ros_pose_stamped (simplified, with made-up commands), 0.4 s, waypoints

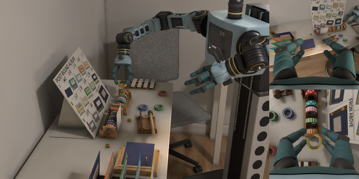R 492 -259 94, 20 44 -88, 90 -43 -1, 36, tips 19 -27 131, 19 26 131, -19 29 132, -19 -29 132. L 401 329 317, 65 -54 -53, -64 -77 0, 56, tips 19 36 131, 19 -36 131, -19 -36 131, -19 36 131. Base. Camera 942 1350 814, -28 -87 -42, -95 31 0
right_pose: {position: {x: 0.4921, y: -0.2590, z: 0.0936}, orientation: {x: -0.820, y: -0.517, z: -0.207, w: 0.136}}
right_gripper: {position: 0.0361}
right_thumb: {thumb_x: 0.0186, thumb_y: -0.0266, thumb_z: 0.1313}
right_index: {index_x: 0.0186, index_y: 0.0257, index_z: 0.1308}
right_middle: {middle_x: -0.0186, middle_y: 0.0287, middle_z: 0.1315}
right_ring: {ring_x: -0.0186, ring_y: -0.0288, ring_z: 0.1316}
left_pose: {position: {x: 0.4010, y: 0.3290, z: 0.3174}, orientation: {x: 0.823, y: -0.298, z: 0.455, w: 0.164}}
left_gripper: {position: 0.0563}
left_thumb: {thumb_x: 0.0186, thumb_y: 0.0364, thumb_z: 0.1310}
left_index: {index_x: 0.0186, index_y: -0.0361, index_z: 0.1309}
left_middle: {middle_x: -0.0186, middle_y: -0.0362, middle_z: 0.1310}
left_ring: {ring_x: -0.0186, ring_y: 0.0363, ring_z: 0.1310}
base: {forward: 0.0000, left: 0.0000, turn_left: 0.000}

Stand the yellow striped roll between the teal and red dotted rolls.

right_pose: {position: {x: 0.4939, y: -0.2609, z: 0.0875}, orientation: {x: -0.819, y: -0.518, z: -0.205, w: 0.132}}
right_gripper: {position: 0.0354}
right_thumb: {thumb_x: 0.0186, thumb_y: -0.0262, thumb_z: 0.1313}
right_index: {index_x: 0.0186, index_y: 0.0260, index_z: 0.1308}
right_middle: {middle_x: -0.0186, middle_y: 0.0214, middle_z: 0.1303}
right_ring: {ring_x: -0.0186, ring_y: -0.0210, ring_z: 0.1304}
left_pose: {position: {x: 0.4003, y: 0.3289, z: 0.3177}, orientation: {x: 0.822, y: -0.298, z: 0.456, w: 0.164}}
left_gripper: {position: 0.0568}
left_thumb: {thumb_x: 0.0186, thumb_y: 0.0366, thumb_z: 0.1310}
left_index: {index_x: 0.0186, index_y: -0.0366, index_z: 0.1302}
left_middle: {middle_x: -0.0186, middle_y: -0.0363, middle_z: 0.1310}
left_ring: {ring_x: -0.0186, ring_y: 0.0367, ring_z: 0.1310}
base: {forward: 0.0002, left: 0.0002, turn_left: 0.000}
